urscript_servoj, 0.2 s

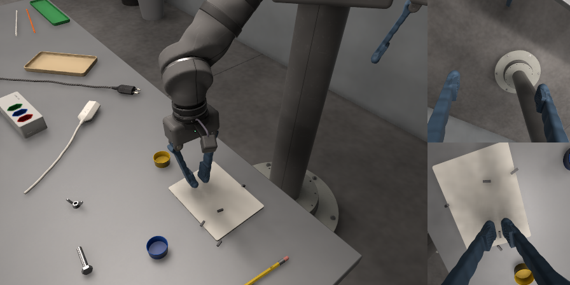R joints 110 -21 146 89 56 53 73, 586 -272 39, 8 7 -99, 65 -76 0, 10. L joints 108 40 -97 121 -109 105 -156, 415 130 248, 0 0 -100, -39 -92 0, 124. Camera 1062 -161 596, -72 -11 -68, -16 99 0
servoj([1.9191, -0.3621, 2.5467, 1.5500, 0.9838, 0.9205, 1.2690]) # right
rq_move(234) # right
servoj([1.8920, 0.6968, -1.6958, 2.1113, -1.8953, 1.8345, -2.7261]) # left
rq_move(0) # left

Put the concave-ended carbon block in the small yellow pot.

servoj([1.9210, -0.3630, 2.5455, 1.5506, 0.9815, 0.9233, 1.2696]) # right
rq_move(224) # right
